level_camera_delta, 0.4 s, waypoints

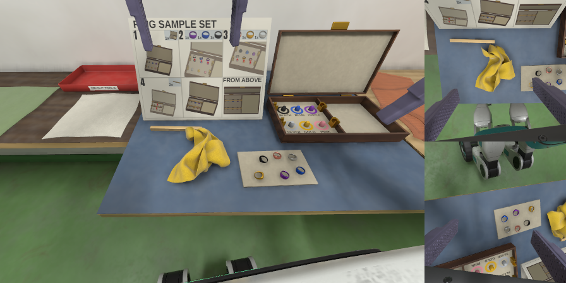R 332 177 173, -34 94 4, -91 -34 25, 128. L -32 82 291, 0 100 0, 99 0 15, 128. Base. Head -9 49. Camera 375, 0 75 66, 100 0 0

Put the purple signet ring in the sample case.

R351549524474519494500 L500500500 B500500500
